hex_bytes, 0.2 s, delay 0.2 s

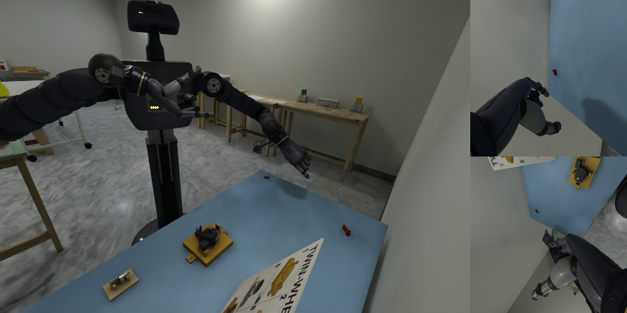R -78 98 564, 90 -25 35, 28 96 -3, 72, tips 15 -12 123, 15 106 124, 6 43 75, -10 40 66, -22 39 60. L 293 418 745, 62 76 17, -26 0 97, 41, tips 15 -8 124, 15 -85 125, 7 -44 74, -10 -40 66, -21 -39 60. Base. Camera 549, 2 44 90, 100 -5 0

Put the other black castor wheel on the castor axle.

A315537FABC4A94BE541B800800800800800800800800800800800800800800800800800800800800800924800800800800800800800800800800800800800800800800800800
